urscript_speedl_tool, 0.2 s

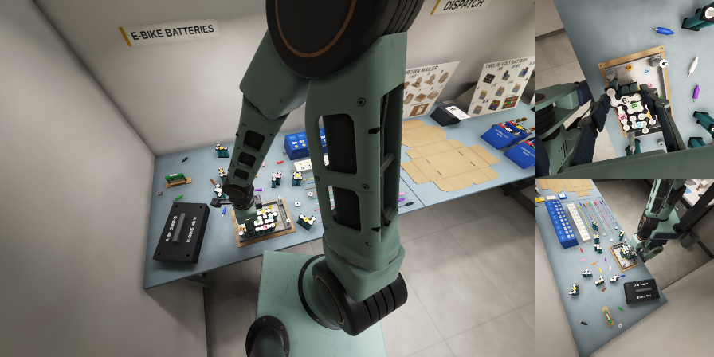R -70 644 239, 0 100 1, -27 -1 96, 60. Base. Camera 752, 0 83 56, 100 0 0

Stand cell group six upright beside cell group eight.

speedl(in_tool([0.002, 0.000, 0.045, 0.00, 0.00, 0.00]), a=5)
rq_move(164)
set_base([0.000, 0.000, 0.00])
